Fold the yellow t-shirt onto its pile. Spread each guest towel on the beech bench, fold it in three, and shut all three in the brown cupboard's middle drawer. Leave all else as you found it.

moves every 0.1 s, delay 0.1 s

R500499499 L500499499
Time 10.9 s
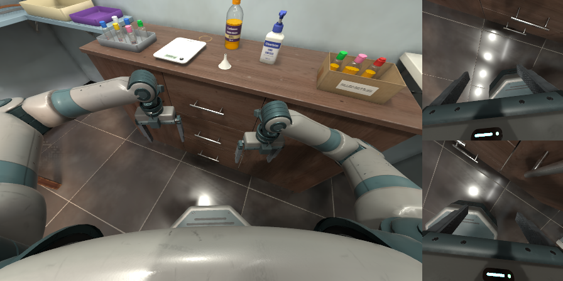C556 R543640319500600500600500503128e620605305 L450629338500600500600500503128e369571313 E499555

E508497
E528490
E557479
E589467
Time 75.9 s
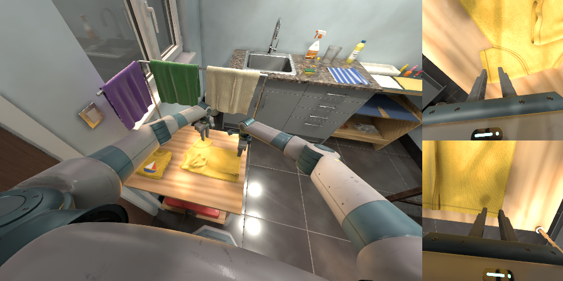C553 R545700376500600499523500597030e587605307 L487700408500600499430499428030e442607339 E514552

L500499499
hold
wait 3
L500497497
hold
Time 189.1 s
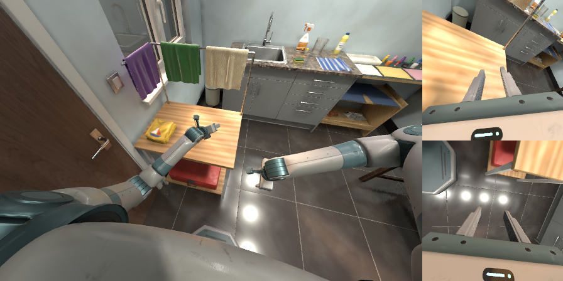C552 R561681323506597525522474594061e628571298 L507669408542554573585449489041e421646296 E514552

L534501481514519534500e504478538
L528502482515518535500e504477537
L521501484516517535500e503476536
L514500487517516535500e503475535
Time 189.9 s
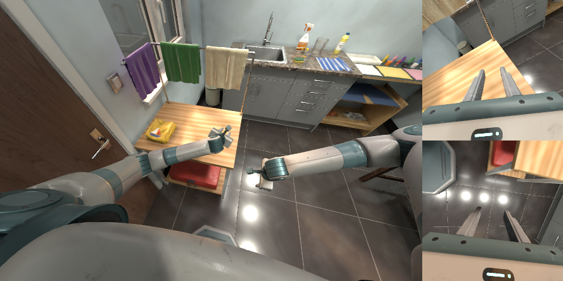C552 R561681323506597525522474594061e628571298 L521669398526553581581534452041e422630319 E514552

L490492496520512531500e499473527
L487490498521511530500e499473525
L485489499521510528500e499473524
L483488500521509527500e498474522
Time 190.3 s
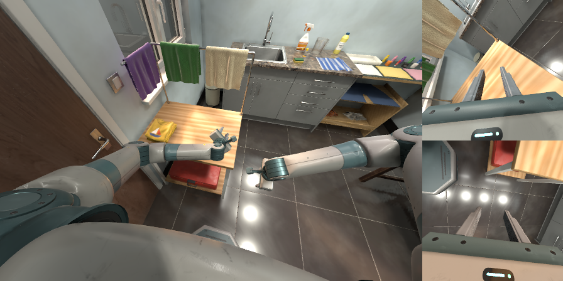C552 R561681323506597525522474594061e628571297 L518667398521541589557569455041e421621327 E514552

L482487500520508525500e498475520
L481486500519507523500e498476518
L481486500518506521500e498476517
L481486500518506520500e498478515
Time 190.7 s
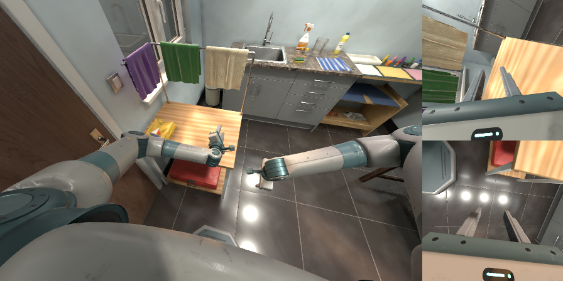C552 R561681323506597525522474594061e628571297 L513664398519528594536587466041e420616332 E514552

L482486500517506518500e498479514
L483486500515505516500e497481512
L484487500513504514500e498483511
L485488499512504513500e498485509
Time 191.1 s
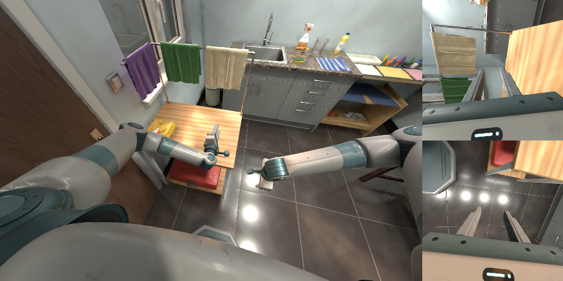C552 R561681323506597525522474594061e628571297 L507659398521514597514598483041e419607337 E514552

L486490499511503511500e498487507
L488491499509503509500e499489506
L490492499507502507500e499491505
L493493499505501505500e500493504
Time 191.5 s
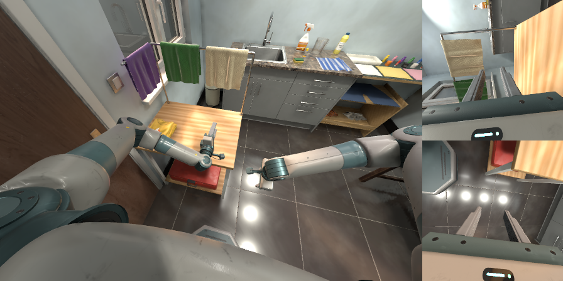C552 R561681323506597525522474594061e628571297 L503657398523506597503600493041e418604339 E514552

L495495499504501504500
hold
hold
hold
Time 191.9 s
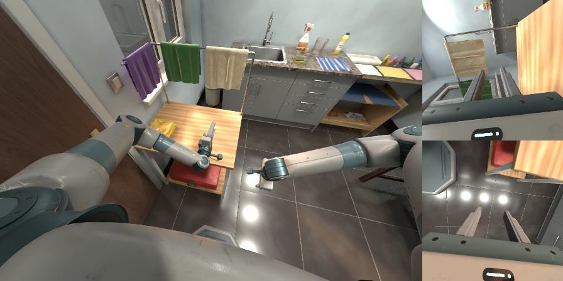C552 R561681323506597525522474594061e628571297 L502656398524504597499600497041e417602340 E514552

hold
L500499499
R500499501501500500500
R499497506503500499500
R499494512507500498500 L500498499502500499503
R498491521511500497500 L501498500503500499500
R497488527515500496500 L501498500504500499504
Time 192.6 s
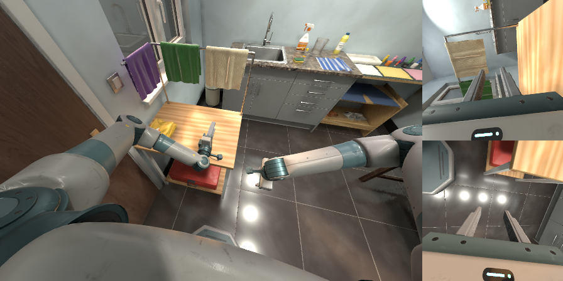C552 R561680326507595529522470593061e628572298 L502655398524502597499600498044e418603340 E514552

R497486534519500496500 L502497500505500499500
R497484537521500495503 L502497500506500498503
R497483539523501495500e488512507 L501497500506500498500
R497482539523501495500 L502497500506500498503
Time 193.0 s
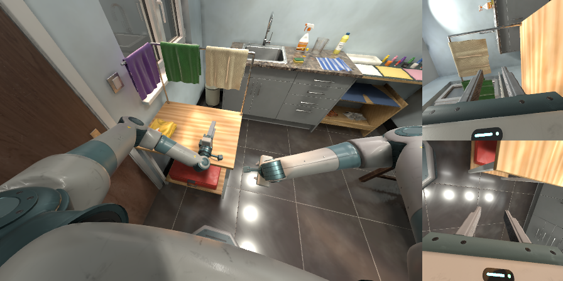C552 R560677335511589544520455587064e626574299 L502655399524498597500600502050e419604339 E514552

R497482539524501494500 L501497500506500499500
R497483538524500494500 L501497500506500499504
R496483536523500494500 L501497500506500498500
R496483535523500495503 L501497500506500498503
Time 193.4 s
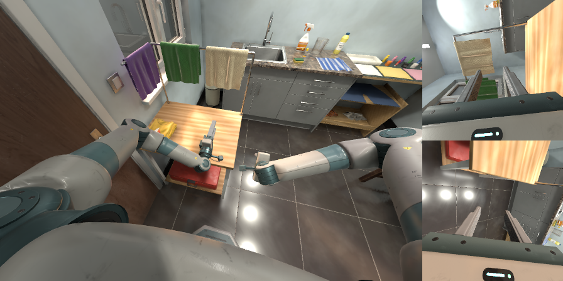C552 R559671349517572567517431570064e620580301 L503654399524490597502600509057e421607338 E514552

R497484533523500495500 L501497500506500498500
R497484532524500495500e486525500 L501497500506500499500
R496484531524500494500e487531496 L501497500506500499500
R496485530524500494500e488533494 L501497500506500499500
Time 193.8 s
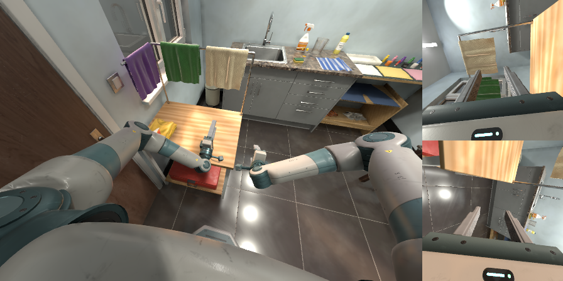C552 R558666360520553582513415551067e616587302 L503654399524484596504599516060e423609337 E514552

R497485529523500494500e487531494 L501497500506500499500
R497485528523500494500e486531493 L500497501506500498504
R496485527523500494500e487532491 L500497500505500498500
R496486525523500494500e486533490 L500498500505500498500
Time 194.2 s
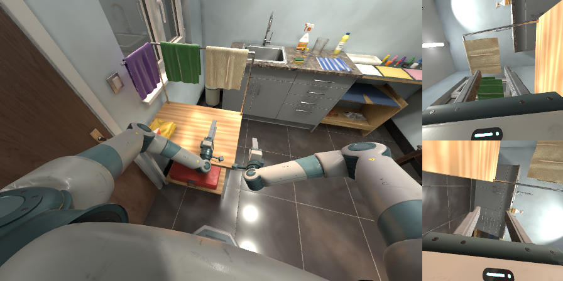C552 R557662370523529593507404529067e612597300 L504653400524477594506597522064e425611336 E514552

R496486524523499495500e483530493 L501498499505500499500
R497486523523499494500e481528494 L500497500505499499503
R497486523523499494500e478526496 L500497500505499499500
R496486522523500494503e476526496 L500497500506500499500
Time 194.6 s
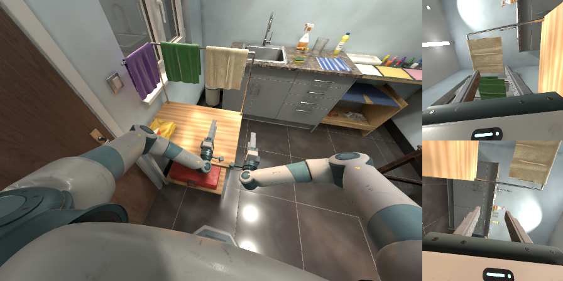C552 R556657378524504597501400504067e606606297 L504653400523472593507596527067e427612335 E514552

R495487520523500495500e473525497 L500497500506500499500
R496488518522500495500e472525496 L500498500505500499500
R496489515521499495500 L501497500505500499500
R497491512518499495500 L500498500504500499503
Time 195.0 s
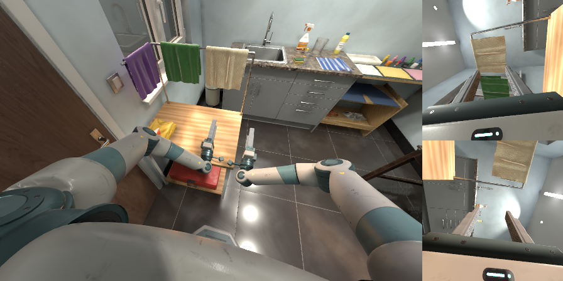C552 R555654385524479595495402479070e598614296 L504652401523466591508594533067e430614334 E514552

R497494508513499496500 L500498499503500499500
R498495506509500498500
R499497503505500499500
hold
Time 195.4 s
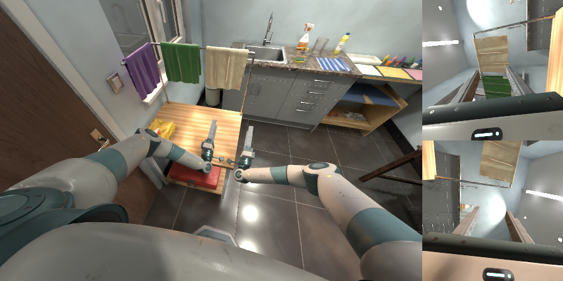C552 R554652388522465591492406466070e593617296 L504652401522463590509593536070e431615334 E514552

hold
hold
hold
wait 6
B501500500
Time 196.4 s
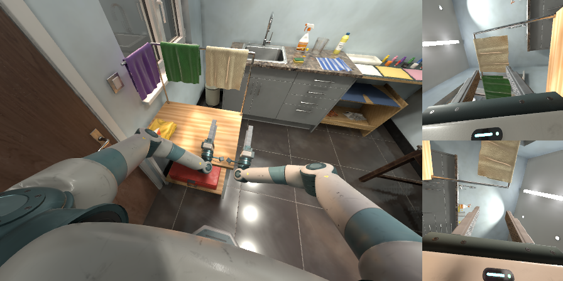C552 R554652388522463590491407464070e592618296 L504652401522463590509593536070e431615334 E514552

B506503500
R501499499 B514507500
B523512499
B531515499
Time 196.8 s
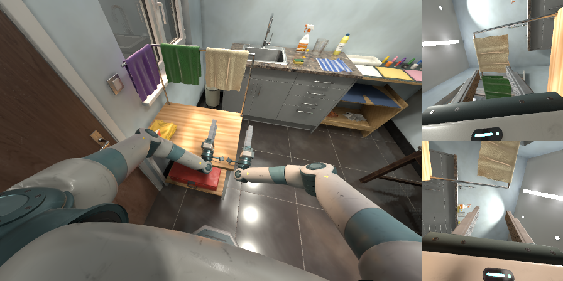C552 R554652389522463590492407464070e592618298 L504652402522463590509593536070e430615336 E514552

B539519499
B544522499
B548524499
B551525499
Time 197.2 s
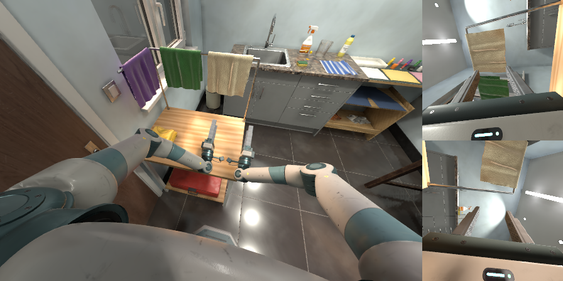C552 R554652389522463590491407464070e592618297 L504652401522463590509593536070e431615334 E514552

L499498498501500500500 B553526499
L500499499 B552526499
B549524499
B546522499
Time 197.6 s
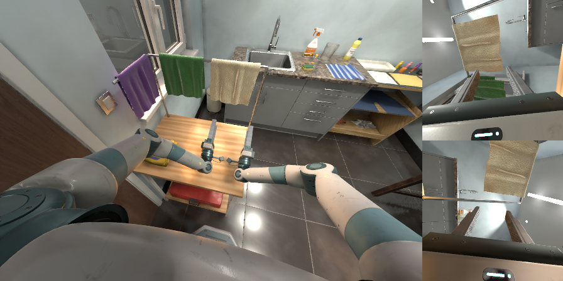C553 R554652388522463590491407464070e592618296 L504652400522463590509593536070e431615333 E514552

B541520499
B534517499
B527513499
B519509500
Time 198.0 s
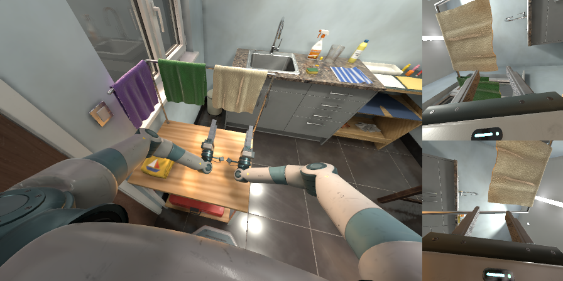C553 R554652388522463590491407464070e593618295 L504652400522462590509593536070e431615333 E514552

B510505500
hold
hold
hold
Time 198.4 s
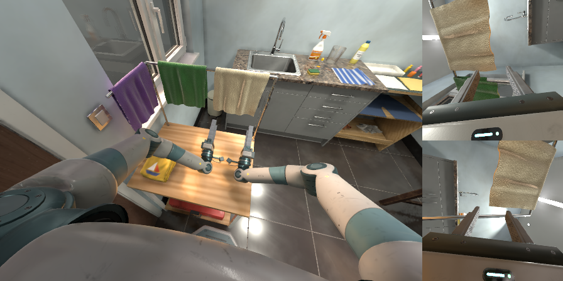C553 R554652388522463590491407464070e592618296 L504652400522462590509593537070e431615333 E514552

hold
hold
hold
hold
